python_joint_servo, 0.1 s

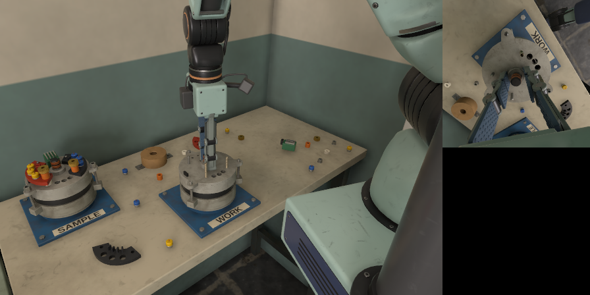R joints -64 32 -41 121 34 38 90, 383 202 124, 0 0 -100, -100 1 0, 29. Torso joints 376. Base. Camera -203 349 513, 82 -25 -52, -29 -96 0
arm.servo_j([-1.124, 0.564, -0.715, 2.119, 0.600, 0.664, 1.576])
arm.gripper.move(0.029)
torso.move(0.376)
base.move(0.000, 0.000, 0.000)

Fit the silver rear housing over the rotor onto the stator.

arm.gripper.move(0.039)
